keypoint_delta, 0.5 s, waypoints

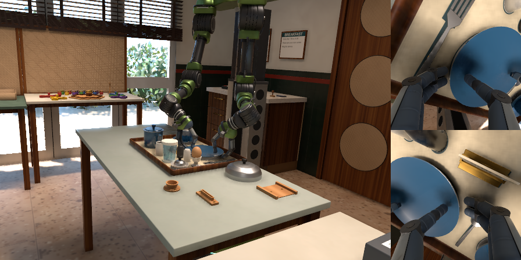R -16 418 1447, 22 97 -12, -84 26 47, 30, tips 0 -24 145, 12 23 147, -12 23 147. L 137 417 1361, -23 97 13, -84 -26 48, 30, tips 0 24 145, 12 -23 147, -12 -23 147. Base. Camera 448, 1 23 97, 100 -5 0

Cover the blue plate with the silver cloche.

R499459501494503503501500499t500501500i500500500m500500500 L503472494497501498506502494t500502500i500498500m500498500 B500500500
